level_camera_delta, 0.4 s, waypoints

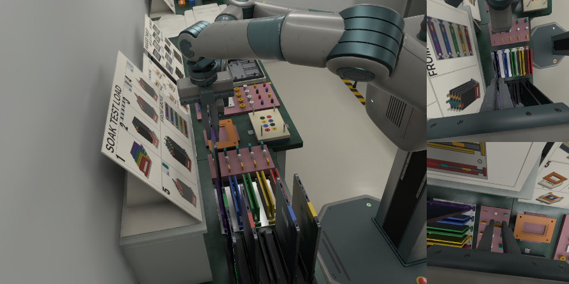R -76 741 888, -8 100 -1, -14 0 99, 20. L -66 573 697, 0 100 0, 99 0 14, 7. Camera 893, -7 65 75, 99 11 0

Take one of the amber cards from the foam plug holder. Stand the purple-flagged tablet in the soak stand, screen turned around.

R501499499500500500481 L502498498500500500493
